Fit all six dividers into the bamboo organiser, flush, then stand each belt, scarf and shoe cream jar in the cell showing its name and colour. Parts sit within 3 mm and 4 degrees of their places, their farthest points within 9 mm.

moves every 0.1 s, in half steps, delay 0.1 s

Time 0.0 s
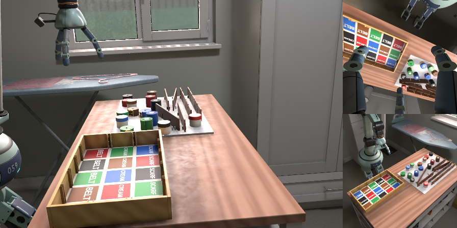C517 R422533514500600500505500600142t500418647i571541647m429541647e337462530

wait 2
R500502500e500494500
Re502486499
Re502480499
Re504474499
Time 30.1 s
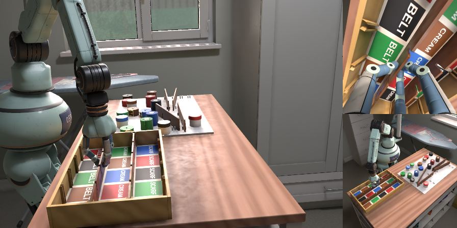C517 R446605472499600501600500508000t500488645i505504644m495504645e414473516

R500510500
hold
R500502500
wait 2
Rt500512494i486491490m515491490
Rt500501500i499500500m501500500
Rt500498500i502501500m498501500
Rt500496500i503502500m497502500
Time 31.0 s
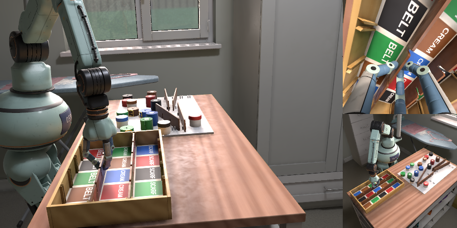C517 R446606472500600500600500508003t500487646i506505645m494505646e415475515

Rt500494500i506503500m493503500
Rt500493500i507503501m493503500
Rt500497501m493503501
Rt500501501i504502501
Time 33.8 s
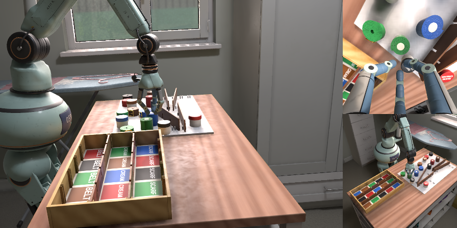C517 R478592560500600500595500532019t500483647i515509647m485509647e426459565

R536500599503492500500
R536502596502492499500
R533506588502492499500
R525510572
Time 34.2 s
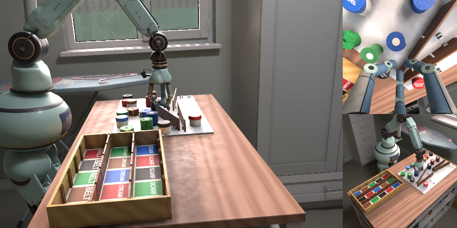C517 R486592582500600500593500538019t500483647i515509647m485509647e430462576

R519516551
R512518531
R507516515
R502510506
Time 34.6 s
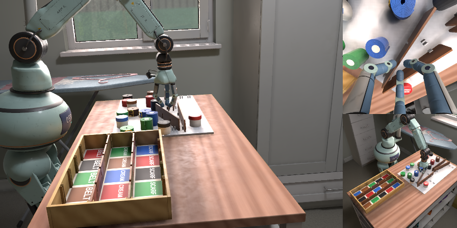C517 R490595592499600500592500539019t500483647i515509647m485509647e433467582

hold
R500502500
hold
hold
hold
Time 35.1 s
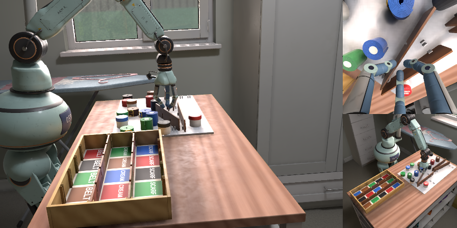C517 R490597592500600501592500539019t500483647i515509647m485509647e434468583

R500508500500498500500
R501518502
R501530502
R500538500
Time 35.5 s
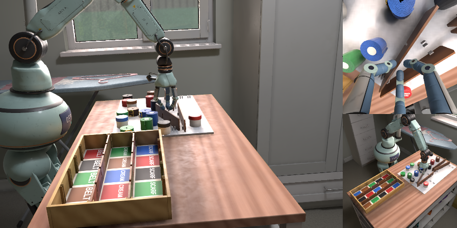C517 R490599592500600501592500540019t500483647i515509647m485509647e435469583

R500532500497500500500
R500520500
R500510500500500500500
hold
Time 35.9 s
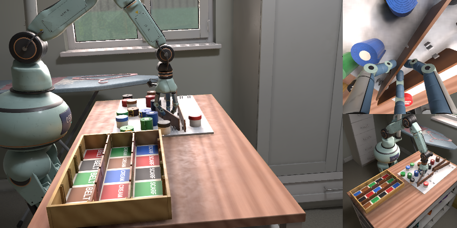C517 R490605592500600500592501540019t500483647i515509647m485509647e438473584

hold
hold
Rt500506500i496497500m504497500
hold
Rt500506500i495497500m504497500
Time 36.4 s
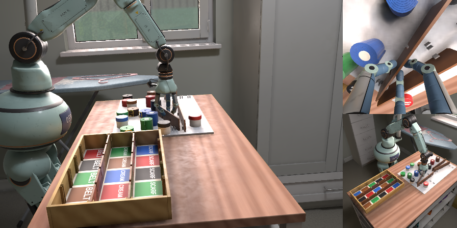C517 R490605592500600500592500540015t500485647i514508647m486508647e438473584

Rt500506500i495497500m505497500
Rt500501500i495497500m501500500
Rt500500499i494497499
R500502500i493496499
